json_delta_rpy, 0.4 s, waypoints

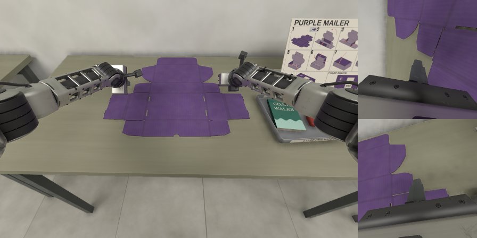R 720 -213 53, 71 1 -71, 1 -100 0, 0. L 718 231 51, 71 0 -71, -71 0 -71, 0. Base. Head 0 50. Camera 118 0 515, 65 0 -76, 0 -100 0

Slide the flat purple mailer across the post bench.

{"right": {"position": {"x": 2.0, "y": -2.0, "z": -44.0}, "rotation": {"roll": 0.0, "pitch": -0.2, "yaw": 0.0}}, "left": {"position": {"x": 2.0, "y": 2.0, "z": -44.0}, "rotation": {"roll": -0.1, "pitch": -0.1, "yaw": 0.1}}, "base": {"forward": -0.1, "left": 0.0, "turn_left": 0.0}}
